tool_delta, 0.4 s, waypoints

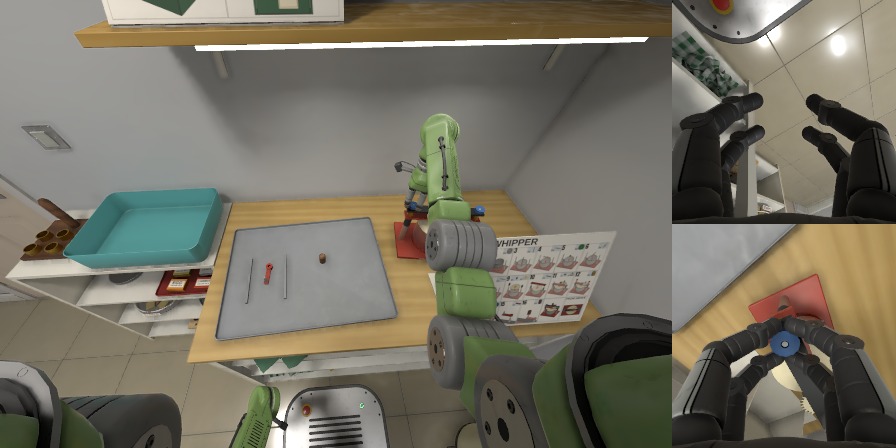R 257 553 541, 0 100 0, 46 0 89, 2, tips 19 -9 146, 18 9 146, -18 9 146, -18 -8 146. L -261 1074 3, -23 97 -11, -45 -21 -87, 40, tips 18 28 147, 18 -28 147, -18 -28 147, -18 28 147. Base. Camera 1620, 0 77 64, 100 0 0

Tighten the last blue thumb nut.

R499500501500499612498t500501500i500499500m500500499r500499500 L500500500500500500499i500500500m500500500r500501500 B500500500
